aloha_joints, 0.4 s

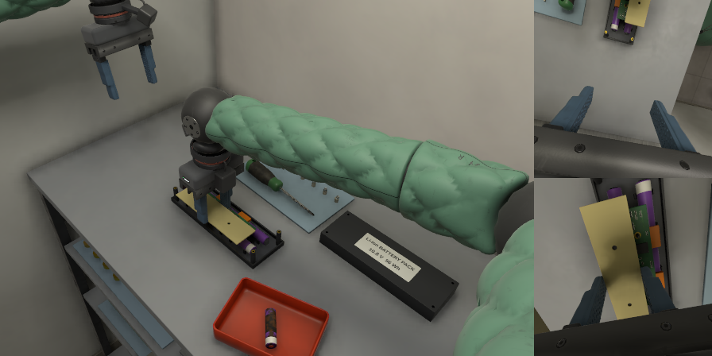R joints 71 30 -90 90 73 -80 7, 809 -73 63, -1 0 -100, 81 -59 -1, 46. L joints 76 26 -76 70 87 -91 -83, 945 109 228, -12 -16 -98, -81 58 0, 74. Torso joints 843. Base. Camera 208 -237 698, 74 8 -67, 14 -99 4
[1.334, 0.459, -1.324, 1.224, 1.519, -1.596, -1.457, 0.68, 1.236, 0.532, -1.568, 1.572, 1.277, -1.403, 0.123, 0.42, 0.843, 0.000, 0.000, 0.000]

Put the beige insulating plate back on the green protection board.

[1.334, 0.461, -1.324, 1.228, 1.519, -1.596, -1.455, 0.68, 1.237, 0.528, -1.561, 1.513, 1.280, -1.392, 0.069, 0.37, 0.843, 0.000, 0.000, 0.000]
